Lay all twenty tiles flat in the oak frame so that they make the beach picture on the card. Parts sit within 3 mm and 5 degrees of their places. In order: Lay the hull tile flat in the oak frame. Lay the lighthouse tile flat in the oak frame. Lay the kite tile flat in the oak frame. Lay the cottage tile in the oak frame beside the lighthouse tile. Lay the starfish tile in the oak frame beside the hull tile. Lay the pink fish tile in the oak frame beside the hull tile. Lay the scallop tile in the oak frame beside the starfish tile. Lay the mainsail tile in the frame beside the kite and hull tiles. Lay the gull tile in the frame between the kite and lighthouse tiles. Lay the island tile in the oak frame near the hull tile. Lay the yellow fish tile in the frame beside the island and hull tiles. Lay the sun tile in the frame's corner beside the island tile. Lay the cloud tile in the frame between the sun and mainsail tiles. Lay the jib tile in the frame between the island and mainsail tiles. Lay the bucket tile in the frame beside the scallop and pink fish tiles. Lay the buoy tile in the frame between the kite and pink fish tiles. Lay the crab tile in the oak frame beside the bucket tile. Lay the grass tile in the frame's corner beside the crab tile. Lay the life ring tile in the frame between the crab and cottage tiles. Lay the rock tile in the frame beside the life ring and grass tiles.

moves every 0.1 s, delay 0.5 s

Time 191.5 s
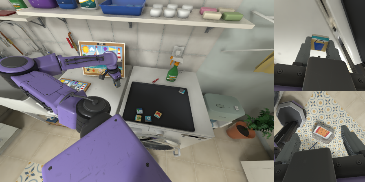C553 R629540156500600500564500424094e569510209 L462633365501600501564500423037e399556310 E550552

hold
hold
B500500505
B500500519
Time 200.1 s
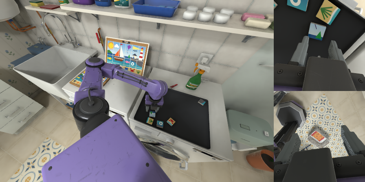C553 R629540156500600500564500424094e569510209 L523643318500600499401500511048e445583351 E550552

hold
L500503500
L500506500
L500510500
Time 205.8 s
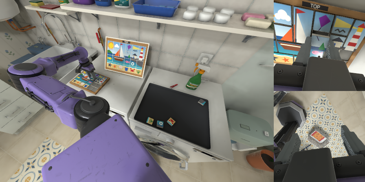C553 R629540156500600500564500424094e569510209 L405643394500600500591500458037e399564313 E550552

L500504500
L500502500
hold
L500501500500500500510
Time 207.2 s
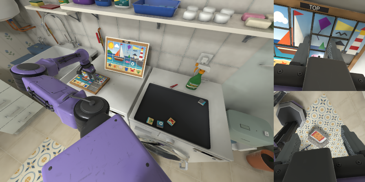C553 R629540156500600500564500424094e569510209 L405647394500600500591500457044e399565314 E550552

L542473496500513500504
L561481493500518500500
L575488489500523500500
L585494484500526500500
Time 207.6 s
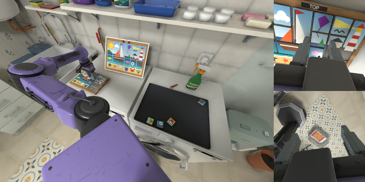C553 R629540156500600500564500424094e569510209 L406642394500600500590500457044e399564313 E550552

L589497480500527500500
L590499475499528500500
L589500472499528500500
L588500468499528499500
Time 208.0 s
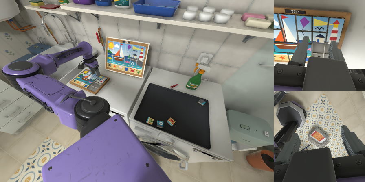C553 R629540156500600500564500424094e569510209 L416635393500600501585500447048e399562312 E550552

L587500465500528499500
L586500461500528499500
L584499458500528499500
L582500454500528500500
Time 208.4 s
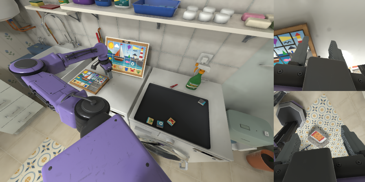C553 R629540156500600500564500424094e569510209 L443633387499600501566501425048e401562316 E550552

L580499451500528500500
L578500448500528500500
L577499445499528499500
L574500442499529499500
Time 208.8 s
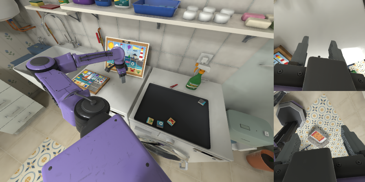C553 R629540156500600500564500424094e569510209 L474633376500600501537501407048e406566325 E550552

L572501439499529499500
L569504436500530500500e569525529
L567508434500530500500e575528523
L564512431500531499500e578528516
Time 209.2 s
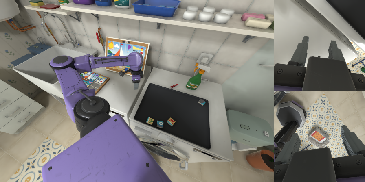C553 R629540156500600500564500424094e569510209 L499633361500600501508501400048e417572336 E550552

L561516429500531499500e580528508
L557518428500531499500e579527501
L552519430500530499500e578525493
L543517438500526499500e566521489
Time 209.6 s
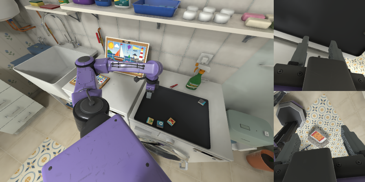C553 R629540156500600500564500424094e569510209 L519634344500600500480500402048e435579347 E550552

L533514449499522499500e552518487
L521509465499515499500
L512506479499509499500
L506503490
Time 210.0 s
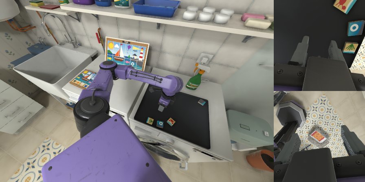C553 R629540156500600500564500424094e569510209 L539638323500600500449500414048e460588352 E550552

hold
hold
L500500500500500500500
hold
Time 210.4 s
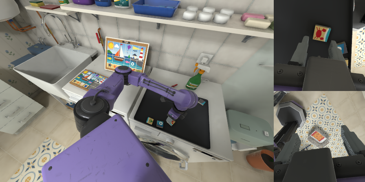C553 R629540156500600500564500424094e569510209 L551643306500600500428500430048e479594349 E550552

hold
L499503500
L499506500
L499510500
L500512500
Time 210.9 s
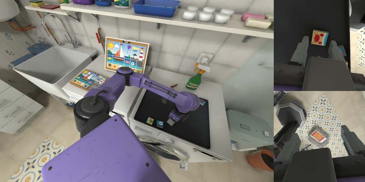C553 R629540156500600500564500424094e569510209 L553644303501600500426500433048e481595348 E550552

L500513500
L500511500
L500509500
L500506500
L500504500
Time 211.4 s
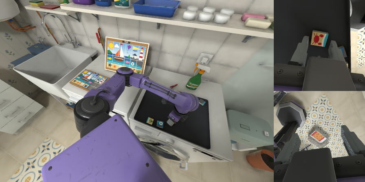C553 R629540156500600500564500424094e569510209 L552646303500600500426500433048e481595348 E550552

hold
L500501500
hold
L500500500500500500460
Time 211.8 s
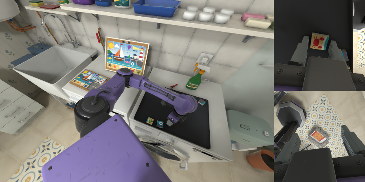C553 R629540156500600500564500424094e569510209 L552649303500600500426500433048e481597347 E550552

L500500500500500500460
L500500500500500500463
hold
hold
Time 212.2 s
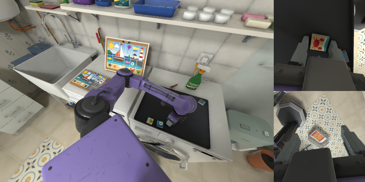C553 R629540156500600500564500424094e569510209 L552650303500600500426500433048e481597347 E550552

hold
L500491500e501498500
L500482500e502493502
L499470501e502486504
L498464503500498500500e501480506
L493464511500492500500e495477507
L487468520500484501500e484475510
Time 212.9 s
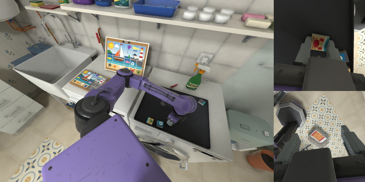C553 R629540156500600500564500424094e569510209 L553650303500600500426500433037e481598347 E550552

L477477535500473501500e465478512
L467485548500462501500e448480512
L455492559500453500500e430481509
L447497565500448500500e421482503
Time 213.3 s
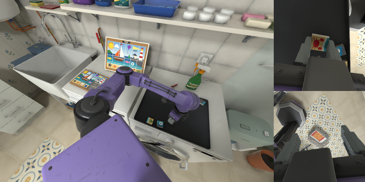C553 R629540156500600500564500424094e569510209 L552643303501600500426501433037e481594348 E550552

L440499566500445500500e416482495
L435500565500444501500e416481487
L431500562500444501500e417479479
L427500559500444501500
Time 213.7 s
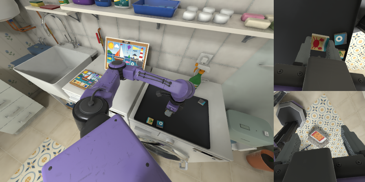C553 R629540156500600500564500424094e569510209 L545634314501600500450500414037e472587351 E550552

L424500556500445501500
L421500552500445501500
L418500548500446501500
L416500544500446501500e443478450
